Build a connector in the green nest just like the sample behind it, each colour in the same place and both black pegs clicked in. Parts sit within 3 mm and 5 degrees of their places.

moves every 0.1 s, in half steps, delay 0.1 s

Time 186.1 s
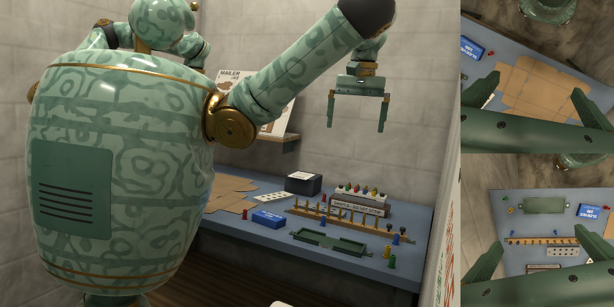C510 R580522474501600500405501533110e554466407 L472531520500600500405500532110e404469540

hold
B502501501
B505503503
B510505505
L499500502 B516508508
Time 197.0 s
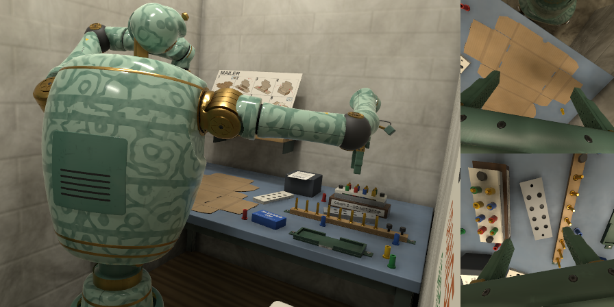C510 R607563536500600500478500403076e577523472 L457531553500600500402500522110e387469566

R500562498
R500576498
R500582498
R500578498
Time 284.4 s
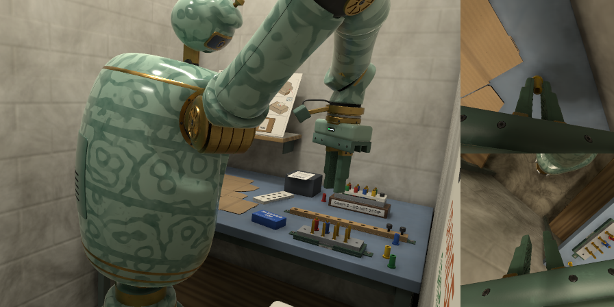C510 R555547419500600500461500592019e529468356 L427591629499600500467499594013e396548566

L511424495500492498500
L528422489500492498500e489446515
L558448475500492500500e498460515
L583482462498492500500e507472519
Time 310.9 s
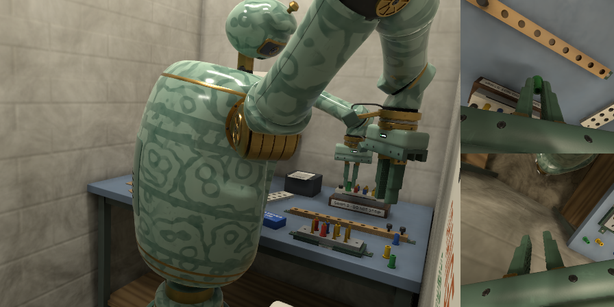C510 R575547406500600500480500598019e536469350 L599573526500600500404500529012e551497575

L472498390498516500500
L470498392500516500500
L470500392500516500500
L470500392498516500500
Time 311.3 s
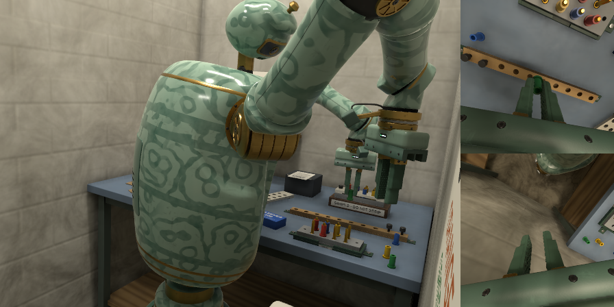C510 R575547406500600499480501598019e536469350 L591573499500600501409500542012e560494560

L470500392498516500500
L472502400498514499500
L474508416498512499500
L483526451498508500500
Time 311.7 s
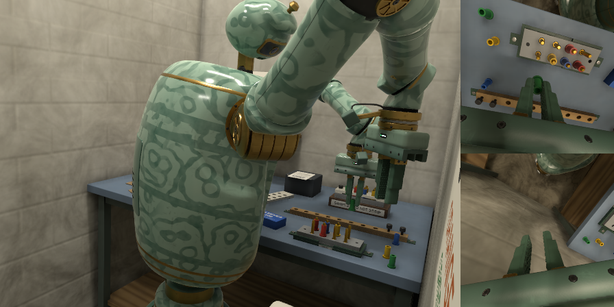C510 R575547406500600499480500598019e536469350 L586574481500600500414500551012e566493544

L494540483
L500528498
hold
hold
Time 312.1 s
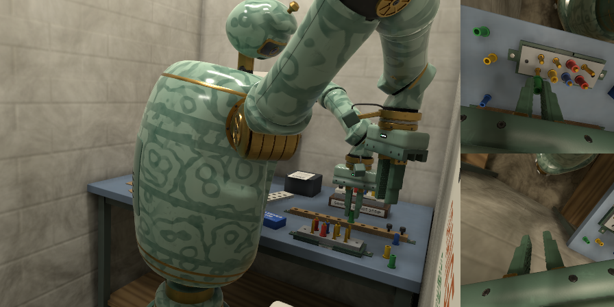C510 R575547406500600500480500598019e536469350 L586580478500600500414500552012e568497542

L498500500
L499504502
L498508500
L498510500
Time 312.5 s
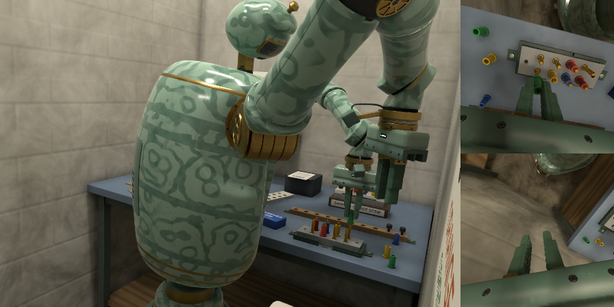C510 R575547406500600500480500598019e536469350 L585581478500600500414500552012e568497542

L498512500
L500512500
L500510500
hold
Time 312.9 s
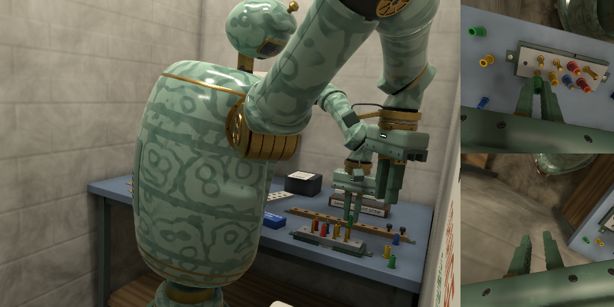C510 R575547406500600500480500598019e536469350 L585583478500600500414500552012e568499542

L498502500
hold
hold
L500514500
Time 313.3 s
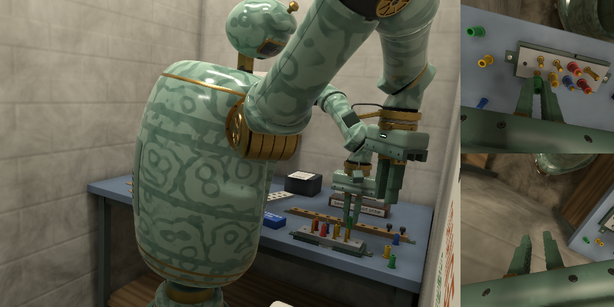C510 R575547406500600500480500598019e536469350 L585584479500600500414500552012e568499542

L500530498
L498534499
L498530500500500500510
L498518500500500500507
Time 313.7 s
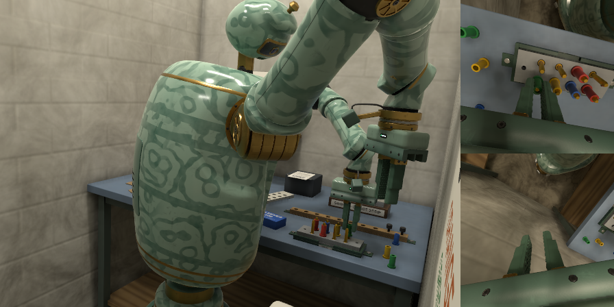C510 R575547406500600500480500598019e536469350 L585591478499600500414500552023e570504540

L500504500
L500486500
L500470500
L502456500
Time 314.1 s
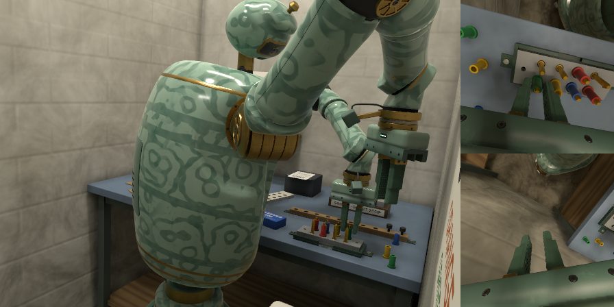C510 R575547406500600500480500598019e536469350 L585588478500600500414500552019e569502541

L507450494500500500509
L532462479
L557480465
L571492455
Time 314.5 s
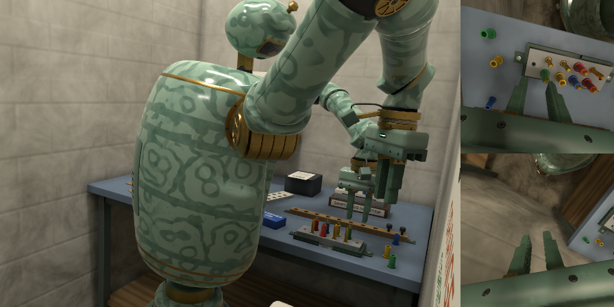C510 R575547406500600500480500598019e536469350 L592580474500600500414500552028e569499536

L574502452
L565518456
L551534466
L530544482
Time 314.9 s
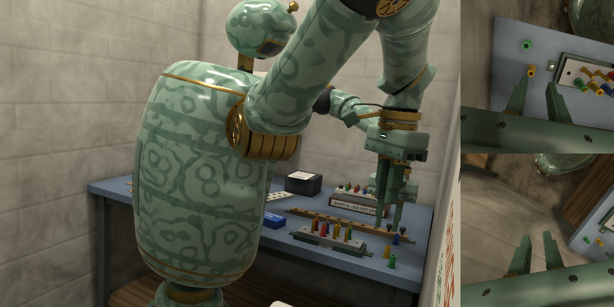C510 R575547406500600500480500598019e536469350 L607584465499600500414499552028e572508523

L509546494
L500528500
hold
hold
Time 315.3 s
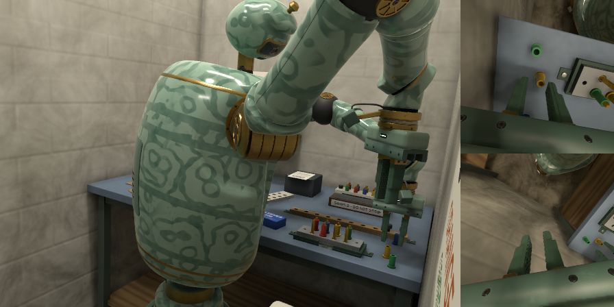C510 R575547406500600500480500598019e536469350 L608590464500600500414500552028e572513522

hold
L495514505
L492528510
L494532510
L497528503
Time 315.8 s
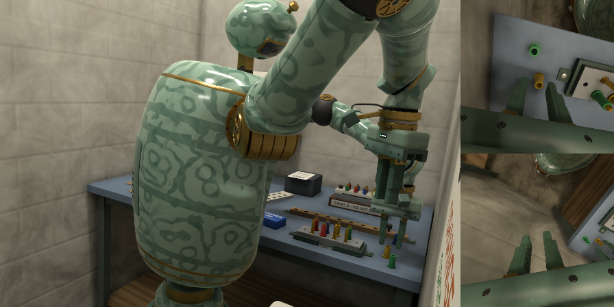C510 R575547406500600500480500598019e536469350 L608594466500600500414500552028e572515523

L498516500
L498504500
hold
L500500500500500498472
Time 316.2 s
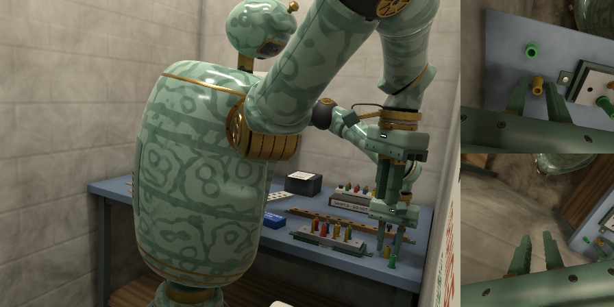C510 R575547406500600500480500598019e536469350 L607597466500600500414500552028e572517523

hold
hold
hold
L498496500
L498482500
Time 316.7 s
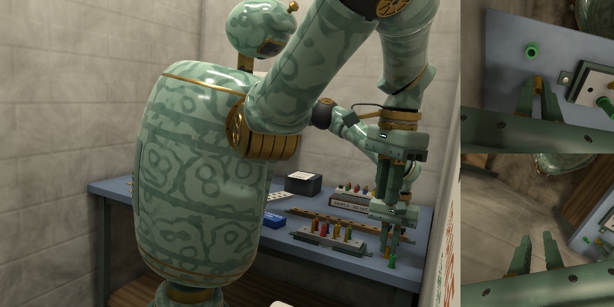C510 R575547406500600500480500598019e536469350 L607597466500600500414501552012e572516523

L500466500
L500452500
L498440500
L488426503
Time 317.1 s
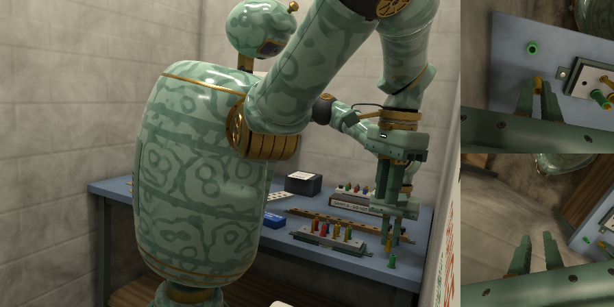C510 R575547406500600500480500598019e536469350 L607589466501600499414501552012e572510525

L473424507
L442448515
L415480522
L405496524
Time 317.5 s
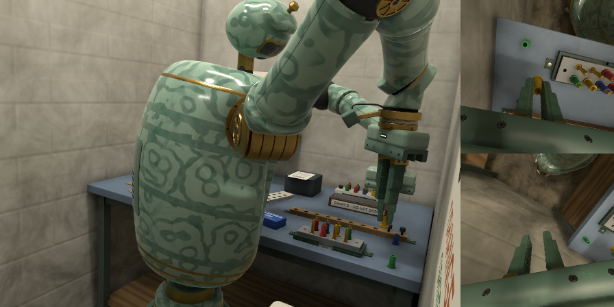C510 R575547406500600500480500598019e536469350 L598576468502600499414502552012e569498532

L411502523
L440516515
L471530507
L488524503
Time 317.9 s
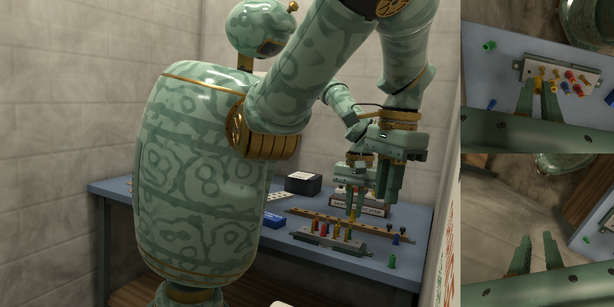C510 R574547406500600500480500598019e536469350 L583579472501600500414501552012e568496536

hold
hold
hold
hold
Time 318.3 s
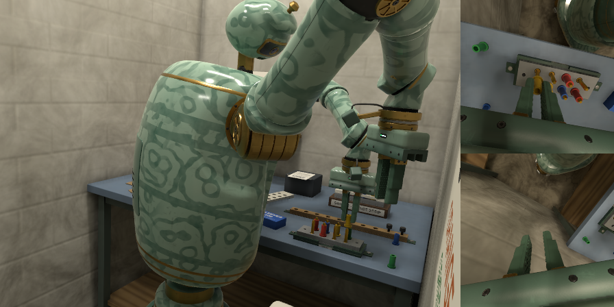C510 R575547406500600500480500598019e536469350 L582581472500600500414500552012e568496536

L498504500
L498506500
L498508500
L500508500
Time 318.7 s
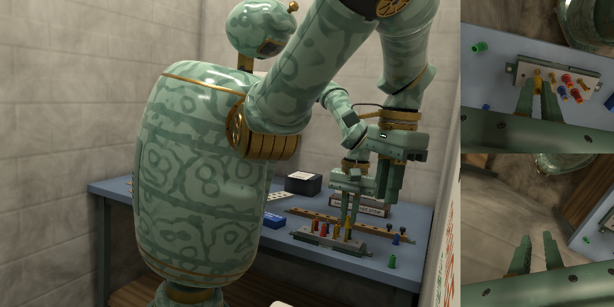C510 R575547406500600500480500598019e536469350 L582582473500600500414500552012e569497536

L500508500
L498508500
hold
hold
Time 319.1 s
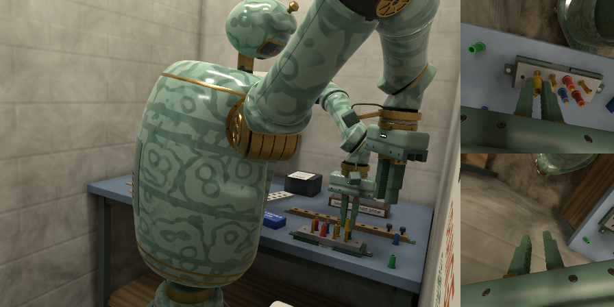C510 R575547406500600500480500598019e536469350 L582584473500600500414500552012e569498536

hold
L500516500
L500530500
L500534500
L500530500500500500510e506526499
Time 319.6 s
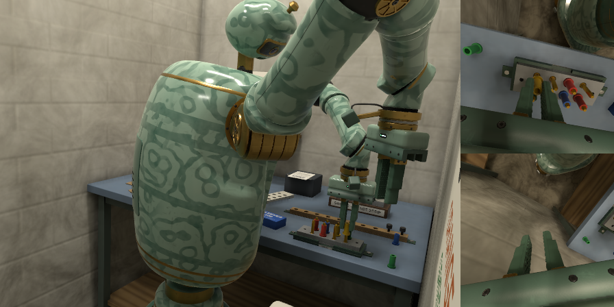C510 R575547406500600500480500598019e536469350 L582588472500600500414500552012e570502535

L498518500500500500507e504520499
hold
hold
L500496500
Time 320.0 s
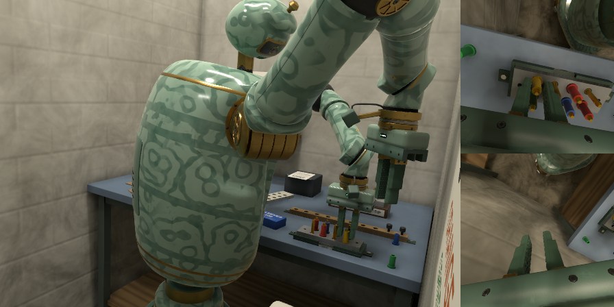C510 R575547406500600500480500598019e536469350 L582591473500600500414500552019e570504535

L500484500500502500500
L500470500500510500500
L501456498500532500500
L505452495500552500509
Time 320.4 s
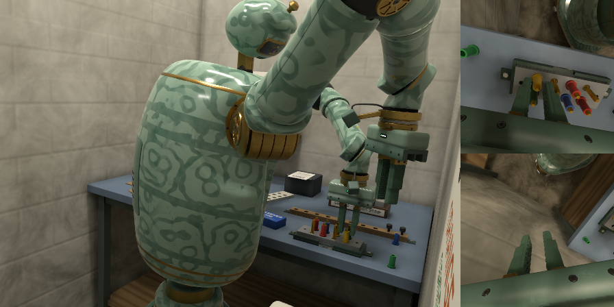C510 R575547406500600500480500598019e536469350 L582587472500600500418500557019e570501536

L520464482500560500500
L534482471500562500500
L540494465502562500500
L540498463502562500500
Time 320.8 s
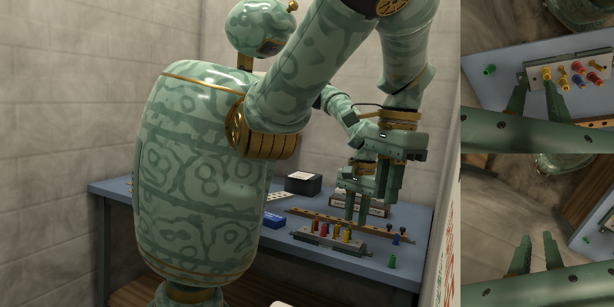C510 R575547406500600500480500598019e536469350 L589580467500600500457500590028e571505533

L540500463500562500500
L540500465500562500500
L542500464500562500500
L542502464500560500500
